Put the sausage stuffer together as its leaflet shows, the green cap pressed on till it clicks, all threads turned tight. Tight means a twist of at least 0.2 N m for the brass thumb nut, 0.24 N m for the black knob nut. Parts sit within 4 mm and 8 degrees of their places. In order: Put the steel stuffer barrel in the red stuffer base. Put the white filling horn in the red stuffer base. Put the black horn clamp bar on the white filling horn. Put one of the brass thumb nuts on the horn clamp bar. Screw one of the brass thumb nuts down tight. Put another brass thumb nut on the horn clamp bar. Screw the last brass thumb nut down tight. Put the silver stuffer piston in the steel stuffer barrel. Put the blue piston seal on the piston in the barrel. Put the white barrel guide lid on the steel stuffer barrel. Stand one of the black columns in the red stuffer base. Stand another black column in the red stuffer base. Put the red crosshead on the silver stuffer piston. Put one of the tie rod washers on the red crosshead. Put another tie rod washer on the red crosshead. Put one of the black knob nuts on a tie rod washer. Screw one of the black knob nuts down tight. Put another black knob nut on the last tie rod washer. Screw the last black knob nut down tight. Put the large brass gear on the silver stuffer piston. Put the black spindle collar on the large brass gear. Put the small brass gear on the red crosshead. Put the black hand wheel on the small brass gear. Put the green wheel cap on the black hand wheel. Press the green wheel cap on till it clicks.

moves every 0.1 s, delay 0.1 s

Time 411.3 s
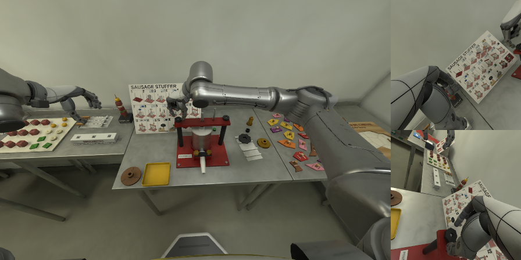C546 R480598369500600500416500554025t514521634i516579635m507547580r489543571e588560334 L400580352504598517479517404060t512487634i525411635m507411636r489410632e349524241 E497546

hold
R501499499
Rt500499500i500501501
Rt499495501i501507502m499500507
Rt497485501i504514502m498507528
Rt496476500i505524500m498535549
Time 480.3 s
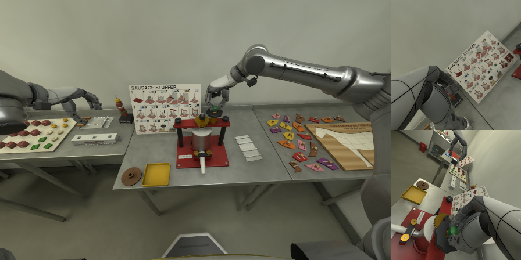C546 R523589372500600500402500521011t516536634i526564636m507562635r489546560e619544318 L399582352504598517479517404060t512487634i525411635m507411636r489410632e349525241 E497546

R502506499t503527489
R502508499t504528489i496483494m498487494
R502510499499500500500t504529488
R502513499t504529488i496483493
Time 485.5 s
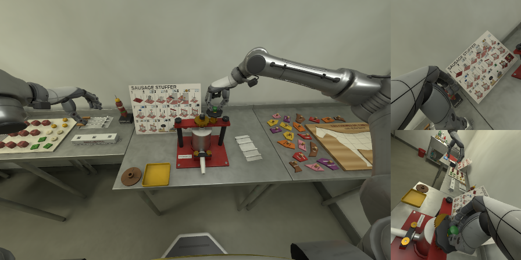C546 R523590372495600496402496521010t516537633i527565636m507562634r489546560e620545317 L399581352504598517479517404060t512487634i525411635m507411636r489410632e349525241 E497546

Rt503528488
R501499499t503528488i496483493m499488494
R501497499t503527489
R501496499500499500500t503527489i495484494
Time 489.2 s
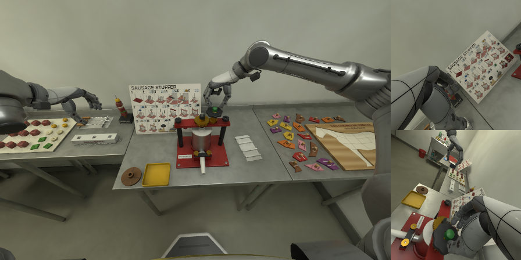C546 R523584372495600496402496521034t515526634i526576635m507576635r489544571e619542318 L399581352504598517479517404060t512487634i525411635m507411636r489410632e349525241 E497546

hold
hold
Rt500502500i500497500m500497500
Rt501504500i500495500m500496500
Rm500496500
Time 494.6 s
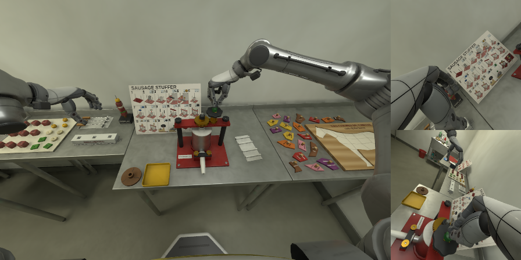C546 R523584372495600496402496521000t518546633i526555636m506549632r489544566e619542318 L399581352504598517479517404060t512487634i525411635m507411636r489410632e349525241 E497546

Rt497483501i501518501m500524504r500499504
Rt497481500i501520500m500519501r500499505
Rt498487500i500516499m500513500
Rt499494500i500508499
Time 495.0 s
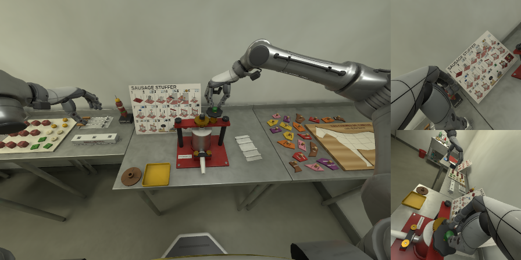C546 R523584372495600496402496521027t515528634i527571636m506571635r489543570e619542318 L399581352504598517479517404060t512487634i525411635m507411636r489410632e349525241 E497546

Ri499502499
hold
Rt500501501m501500500
Rt500501500
Rt500501500
hold
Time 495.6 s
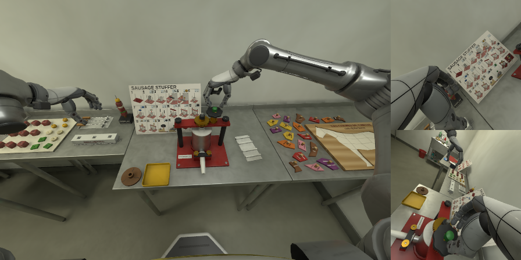C546 R523584372495600496402496521034t514526634i526576635m507575635r489543571e619542318 L399581352504598517479517404060t512487634i525411635m507411636r489410632e349525241 E497546

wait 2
R501505499
R500510499
R500512499
R501510499
R501506499
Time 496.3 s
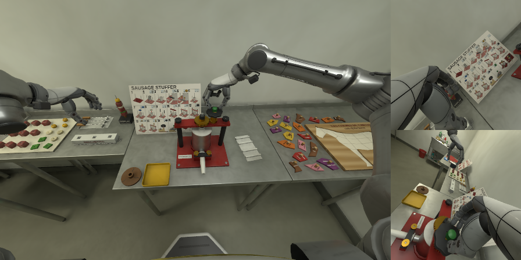C546 R523588372495600495402496521034t514526634i526576635m507575635r489543571e619545318 L399582352504598517479517404060t512487634i525411635m507411636r489410632e349525241 E497546

hold
hold
hold
Rt501503500i500497500m500496500
Rt501507500i500493500m500493500
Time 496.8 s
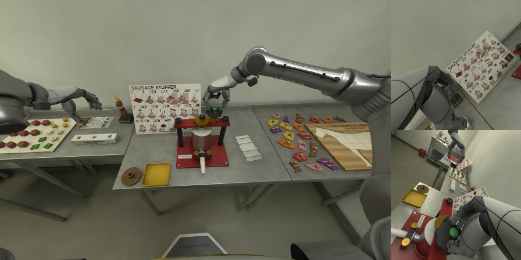C546 R523589372495600496402496521033t515526634i526576635m507575635r489543571e619545318 L399581352504598517479517404060t512487634i525411635m507411636r489410632e349525241 E497546

Rt502509500i500490500m500495500
Rt501504500i500495500m500495500
Rt501503500i500496500m500495500
Rt500503499i500499499m500498499
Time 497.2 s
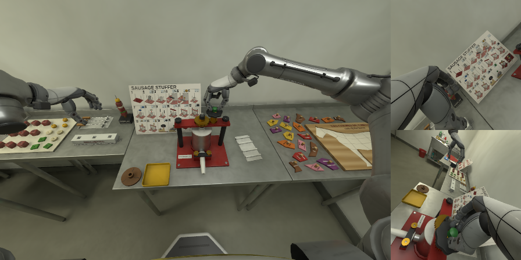C546 R523589372495600496402496521019t516533634i526567635m507568636r489543571e619545318 L399581352504598517479517404060t512487634i525411635m507411636r489410632e349525241 E497546

Rt501508497i499496498m499497498r500501498
Rt501513496i499494498m499496497r500500497
Rt501512496r500500497
Rt501512497m500496499r500500497
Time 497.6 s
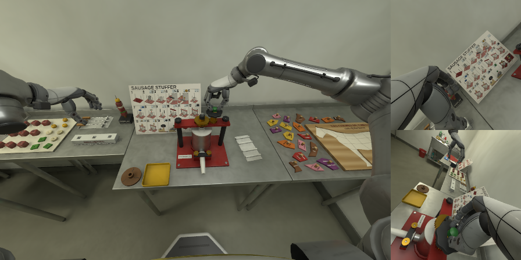C546 R523589372495600496402496521015t516535633i526566635m506565634r489543568e619545318 L399581352504598517479517404060t512487634i525411635m507411636r489410632e349525241 E497546

Rt500512497i499494498r500500497
Rt500512497r500500497
Rt500512497i499493498r500501497
Rt500512496r500501497
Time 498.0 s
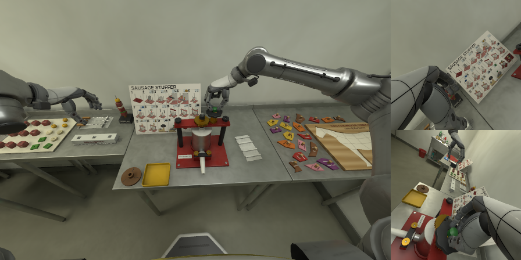C546 R523589372495600496402496521014t516535634i526565635m506565634r489544564e619545318 L399581352504598517479517404060t512487634i525411635m507411636r489410632e349525241 E497546

Rt500512496r500501497
Rt500512496r500501497
R500498498t500512496
R500497498t500512497r500501499
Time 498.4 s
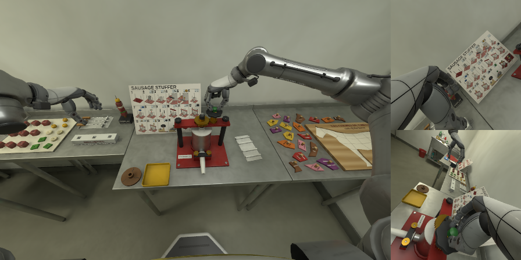C546 R523589372495600496402496521014t516534634i526565635m506565634r489545561e619545318 L399581352504598517479517404060t512487634i525411635m507411636r489410632e349525241 E497546

Rt500513497r500501499
R500496499t500513496i498494498
Rt500513496
R500497498t500513496
Rt500513496
Rt500513496
Rt500513496
Rt500513496
R500499498t500513496
Rt499513496
Rt499513496
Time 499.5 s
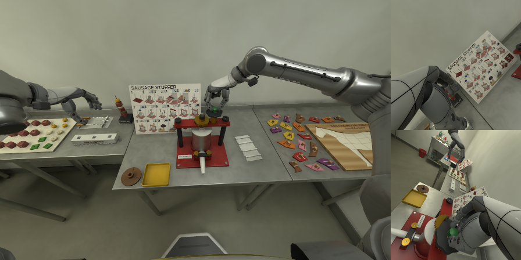C546 R522589372495600496402496521014t516534634i525566635m506564634r489546560e619545317 L399581351504598517479517404060t512487634i525411635m507411636r489410632e349525241 E497546

Rt499513496
Rt499513496
Rt499513496
Rt499513496
Rt499513496
Rt499509497i500496499m500498499
R500498499t500503500i500499500m500499500
R500497499t500499500i500501500m500501500
hold
Ri500501500m500501500
Rt500500499i500502500m500502500
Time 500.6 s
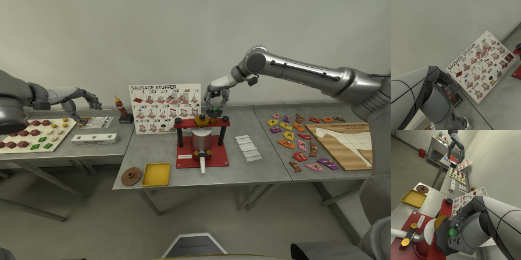C546 R522588372495600496402496521018t515532634i525567635m506566634r489546560e619545318 L399581352504598517479517404060t512487634i525411635m507411636r489410632e349525241 E497546

Rt500498500i500504500m500504500
Rt499494499i500507500m500508500r500499504
Rt499494500i500507500m500508501r500499506
Rr500499506
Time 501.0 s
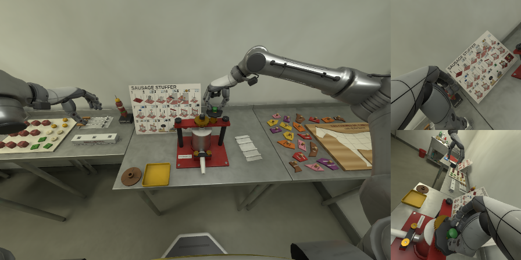C546 R522588372495600496402496521030t515527634i525573635m506573635r489545564e619545318 L399582352504598517479517404060t512487634i525411635m507411636r489410632e349525241 E497546

Rr500499506
Rr500499505
Rr500499504
Rt500501500
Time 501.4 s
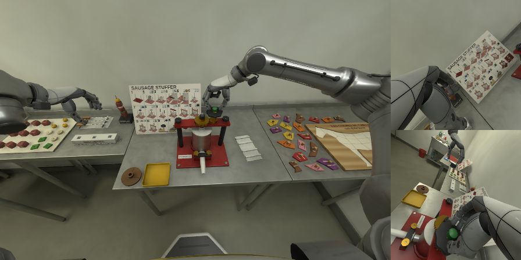C546 R522588372495600496402496521034t514525634i525575635m506575635r489544570e619545318 L399582352504598517479517404060t512487634i525411635m507411636r489410632e349525241 E497546

R503497498
R507489498500502501500
R515484497500505501500
R530487495501511501500
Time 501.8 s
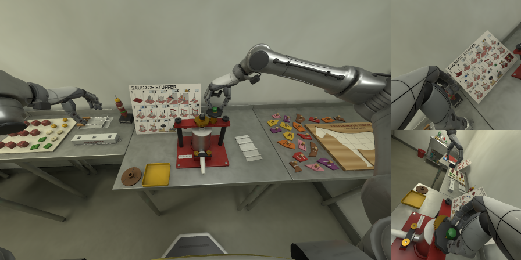C546 R525585372494600496403496524033t515526634i525575635m506575635r489544571e622543315 L399582352504598517479517404060t512487634i525411635m507411636r489410632e349525241 E497546

R544494493502516501500
R551498492503519501500
R551498492503519501500
R550498493502519501500e528486458
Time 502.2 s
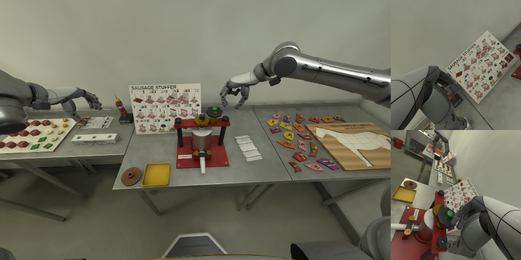C546 R544583369492600501413493548033t515526634i525575635m506575635r489544571e636539299 L399581352504598517479517404060t512487634i525411635m507411636r489410632e348525241 E497546

R549499493502519501500
R549499493502519501500
R549498492503518501500
R550498492503518501500
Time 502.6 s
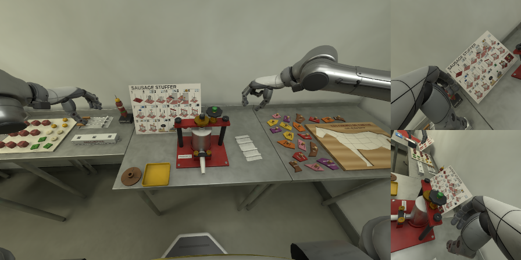C546 R566583367492599507429489570033t515526634i525575635m506575635r489544571e646533280 L399581352504598517479517404060t512487634i525411635m507411636r489410632e349525241 E497546

R549498492502519501500
R549499493502519501500
R548499493502518501500
R545499493502517501500
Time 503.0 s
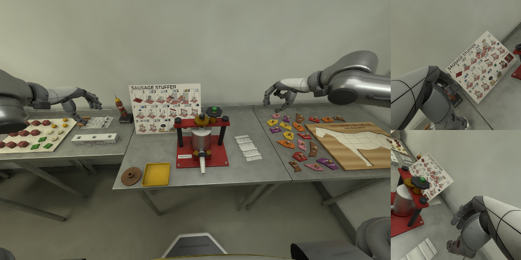C546 R586582365492599513452485586033t515526634i525575635m506575635r489544571e650526262 L399581352504598517479517404060t512487634i525411635m507411636r489410632e348525242 E497546

R540498494502516501500
R531498495502512500500
R521499496502508500500
R511500498501504500500
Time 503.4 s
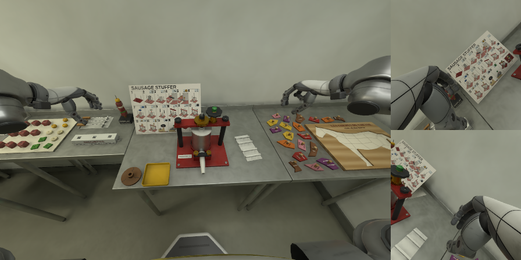C546 R600582363494598517468482593033t515526634i525575635m506575635r489544571e650521253 L399581352504598517479517404060t512487634i525411635m507411636r489410632e348525242 E497546

hold
hold
hold
hold
hold
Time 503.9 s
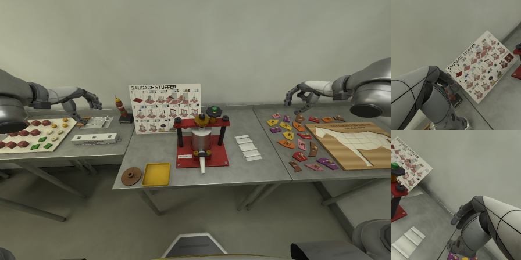C546 R601582363494598517469482593033t515526634i525575635m506575635r489544571e650521252 L399581352504598517479517404060t512487634i525411635m507411636r489410632e348525242 E497546

R499499498
R498499498
hold
hold
hold
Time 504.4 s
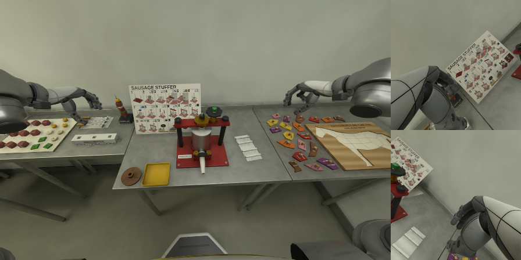C546 R601582363494598517469482593033t515526634i525575635m506575635r489544571e650521252 L399581352504598517479517404060t512487634i525411635m507411636r489410632e348525242 E497546

hold
hold
hold
hold
